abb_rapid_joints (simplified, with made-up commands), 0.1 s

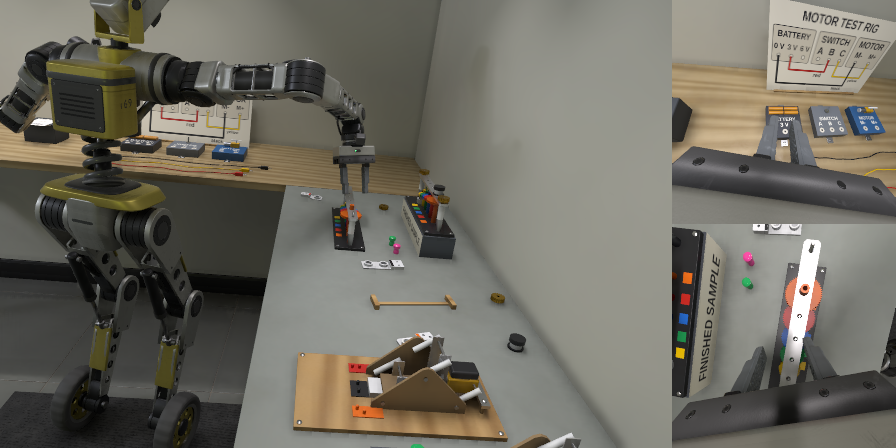R joints 55 109 -77 100 -97 83 136, 195 -618 113, -27 -21 -94, -61 79 0, 52. L joints 18 47 8 129 -138 90 24, 476 350 253, 79 3 -62, 3 -100 0, 17. Torso joints 410. Base. Camera -1114 -844 535, 91 19 -37, 24 -97 10
T_ROB_R: MoveAbsJ [55.3,109.0,-76.8,99.6,-96.9,82.6,136.4], v10, fine, tool0;
T_ROB_R: g_MoveTo 51.6;
T_ROB_L: MoveAbsJ [18.3,47.3,7.9,128.5,-138.3,90.0,23.9], v10, fine, tool0;
T_ROB_L: g_MoveTo 16.7;
Set_torso [409.8];
Set_base [0.0,0.0,0.0];

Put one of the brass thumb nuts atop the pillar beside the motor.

T_ROB_R: MoveAbsJ [54.1,108.2,-75.6,100.9,-100.7,82.2,131.0], v60, fine, tool0;
